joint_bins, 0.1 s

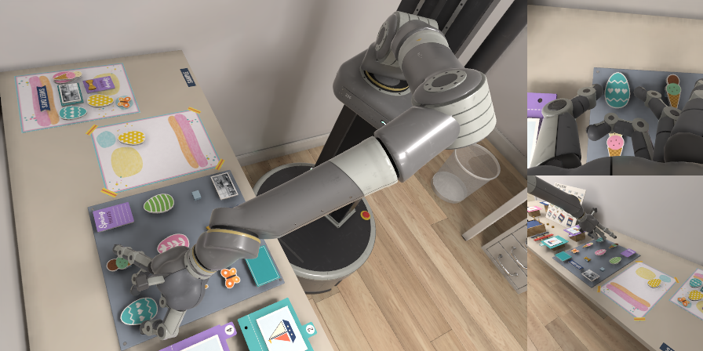R joints -38 69 -49 82 59 24 71, 841 26 868, 55 -22 -81, -34 -94 2, 54, tips 0 -33 176, 30 127 155, 0 44 178, -30 -25 119. Torso joints 788. Camera 916 242 1631, -52 -31 -80, -69 70 18

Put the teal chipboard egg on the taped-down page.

129 129 129 127 129 127 128 91 128 128 128 128 128 128 128 128 128 128 128 128 128
